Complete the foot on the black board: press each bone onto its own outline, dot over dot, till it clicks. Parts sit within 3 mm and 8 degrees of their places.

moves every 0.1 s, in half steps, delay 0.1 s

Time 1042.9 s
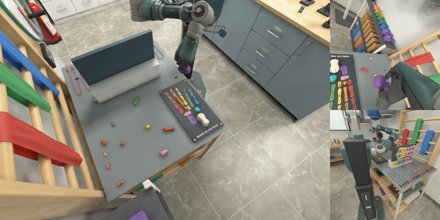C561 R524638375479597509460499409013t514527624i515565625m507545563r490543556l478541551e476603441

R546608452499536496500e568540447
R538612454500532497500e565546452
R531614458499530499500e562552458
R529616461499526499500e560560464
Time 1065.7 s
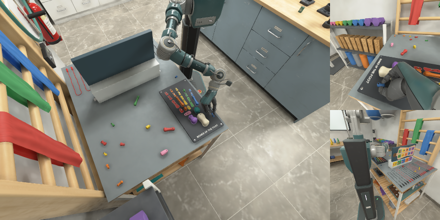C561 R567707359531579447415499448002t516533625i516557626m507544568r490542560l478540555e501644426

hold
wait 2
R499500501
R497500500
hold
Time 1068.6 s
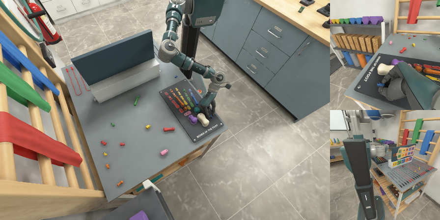C561 R566712359528580447413498450003t517533625i516558626m507544568r490542560l478540555e503649427

Rt500497500i500502500
Rt499494500i499507500m500500501r500500501l500500501
Rt499494499i499506499m500500502r500500502l500500502
Rt498495499i499504499m500501503
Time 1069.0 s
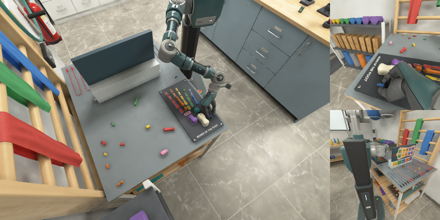C561 R567712359528580447413497450007t517530625i516561626m507544568r490542560l478540555e503649427

Rt498498499i500500499m499501503r500500502l500500502
Rt499502500i500499500m499500502r500500502
Rt499503500m500500502r500500502
Rt499504500m500500502l501500501
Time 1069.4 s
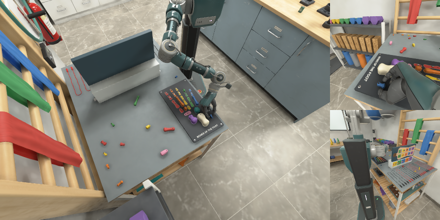C561 R567712359528580447413497450012t515527624i515564625m506544571r490542563l478540557e503649427

Rm500500502r500499501
Rr500499501
R500496503t500498501i500503500m500500501l500499501
R501480501r500499501
R503458497501496501500t500498500i500502500
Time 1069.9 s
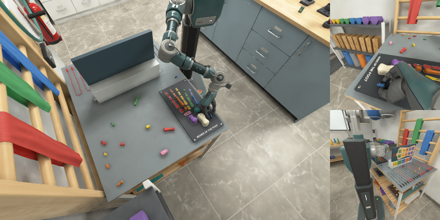C561 R567711359528580447413497450011t515528625i515565626m506544574r490541565l478540559e503649427

R511442486511484506500
R521432473523470509500l501500501e503448492
R526430466528456514500
R527430468528446517500
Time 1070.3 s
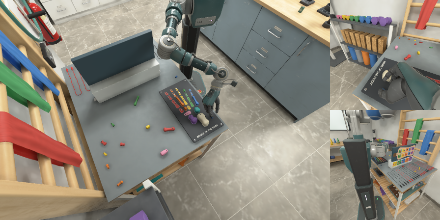C561 R570697354531589465425500433013t515527624i515566626m506544574r490540566l479539560e502639425

R524438473524440519500
R521450479520438517500
R520460483514436517500
R518468487510436518500
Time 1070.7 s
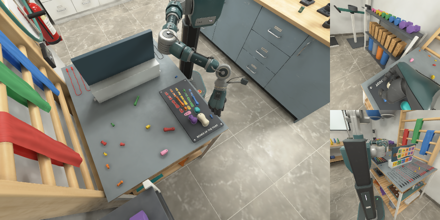C561 R575687350528596494462505408013t515527624i515566626m506544574r490540566l479539560e503632425

R520474492507436518500e517482497
R520482494507434518500
R521488496504434518500
R521494499501434518500
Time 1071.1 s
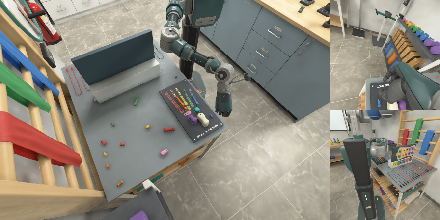C561 R578683349516598508502508400013t515527624i515566626m506544574r490540566l479539560e506629425

R520500500498434516500
R514504503497434514500
R508510509494434511500
R503512511493434510500e506514500
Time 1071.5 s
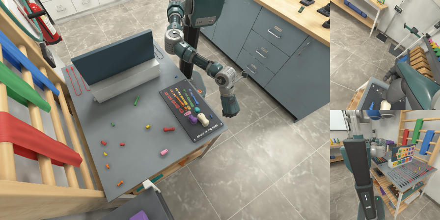C561 R581683348500599511548510413013t515527624i515566626m506544574r490540566l479539560e511632424

R497514514490434507500
R494514514489434506500
R487518515490434504500
R484520515490434501500
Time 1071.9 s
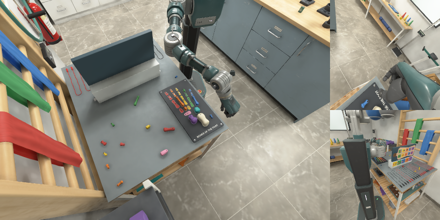C561 R579687351491600501587508451013t515527624i515566626m506544574r490540566l479539560e510637424

R480524517489434500500
R477528517487434499500
R476534518487434496500
R474538517489434494500
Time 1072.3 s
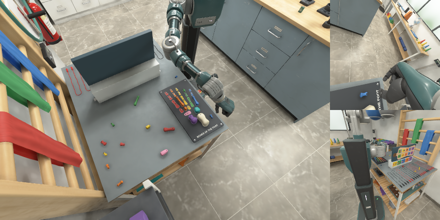C561 R575692353494599490599505491013t515527624i515566626m506544574r490540566l479539560e509642425

R470542515490434493500
R470544515492436491500
R472544514492446491500
R477536511493458493500
